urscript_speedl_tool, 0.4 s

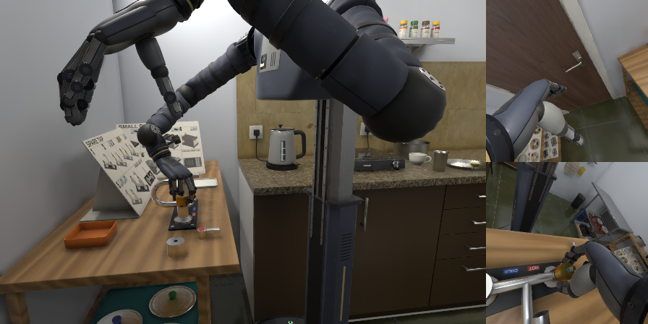R -196 309 862, 0 100 1, 87 0 -50, 41, tips 15 19 124, 24 75 126, 7 75 125, -10 40 65, -22 39 59. L -146 17 375, 0 100 0, 94 0 35, 96, tips 15 12 123, 21 -106 124, 4 -106 125, -13 -107 122, -28 -104 102. Base. Camera 392, 0 22 98, 100 1 0

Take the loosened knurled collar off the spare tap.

speedl(in_tool([0.001, -0.001, 0.000, 0.01, 0.01, 1.73]), a=5) # right
rq_move(147) # right
set_thumb([0.000, 0.000, 0.000]) # right
set_index([0.000, 0.000, 0.000]) # right
set_middle([0.000, 0.000, 0.000]) # right
set_ring([0.000, 0.000, 0.000]) # right
set_little([0.000, 0.000, 0.000]) # right
speedl(in_tool([0.000, 0.000, 0.000, 0.00, 0.00, 0.00]), a=5) # left
rq_move(0) # left
set_thumb([0.000, 0.000, 0.000]) # left
set_index([0.000, 0.000, 0.000]) # left
set_middle([0.000, 0.000, 0.000]) # left
set_ring([0.000, 0.000, 0.000]) # left
set_little([0.000, 0.000, 0.000]) # left
set_base([0.000, 0.000, 0.000])
